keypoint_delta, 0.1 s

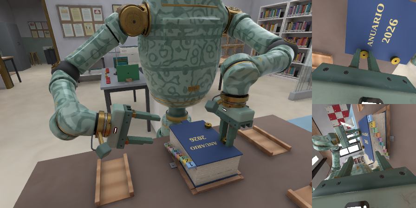R -18 249 387, 91 31 28, -30 95 -9, 65. L 208 299 399, 0 100 0, -27 0 96, 22. Base. Camera 403, -1 40 92, 100 3 0

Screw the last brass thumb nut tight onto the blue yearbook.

R500500500 L501499500485501511516501489 B500500500
